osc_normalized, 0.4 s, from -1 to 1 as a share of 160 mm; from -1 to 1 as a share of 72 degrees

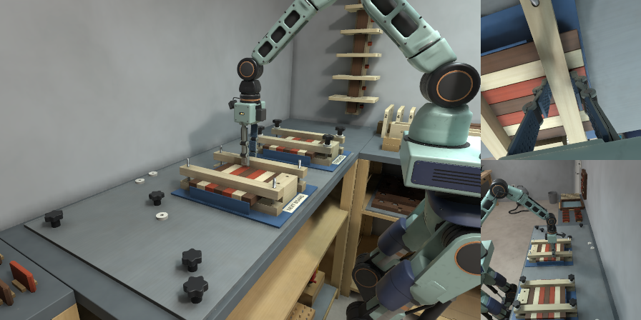R 545 47 91, 0 1 -100, -14 -99 -1, 34. Base. Camera 182 914 401, 39 -86 -32, -91 -41 0

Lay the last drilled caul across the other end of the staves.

[0.002, 0.000, -0.001, -0.001, -0.005, 0.000, 0.36, 0.000, 0.000, 0.000]
